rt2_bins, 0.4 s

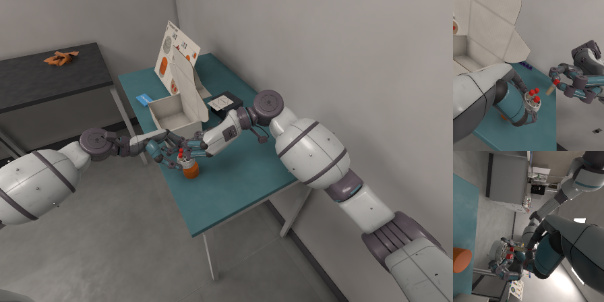R 554 183 214, 19 89 -41, -95 28 15, 0, tips 24 45 133, 27 71 135, 9 56 79. L 564 212 130, -22 -84 -50, -97 25 1, 32, tips 22 -22 153, 22 -92 154, 9 -56 78. Base. Head 7 48. Camera 132 10 676, 66 9 -75, 13 -99 0

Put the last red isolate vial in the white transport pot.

0 127 137 113 133 121 141 255 128 127 129 127 130 129 128 128 128 128 128 128 128 128 128 220 128 128 128 128 128 128 128 128 128 128 128 128 128 128
